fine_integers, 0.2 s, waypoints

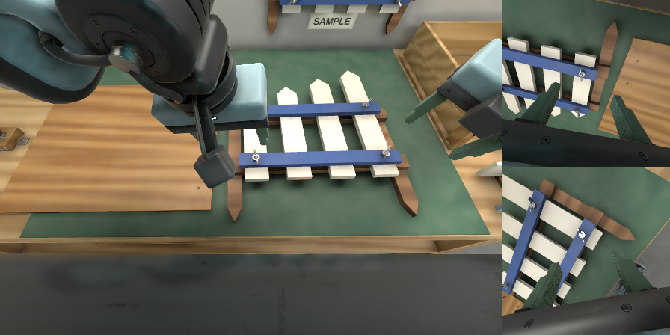R 405 -276 990, 27 -2 -96, -70 -69 -18, 70. L 395 23 991, 25 -18 -95, 6 98 -17, 70. Base. Head 0 60. Camera 194 0 1253, 50 0 -87, 0 -100 0
40455,-27649,98988,-27750,12009,-3869,7016,39511,2262,99120,502,28758,-2514,7016,0,0,0,8,10488

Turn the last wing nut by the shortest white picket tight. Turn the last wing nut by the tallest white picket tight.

done
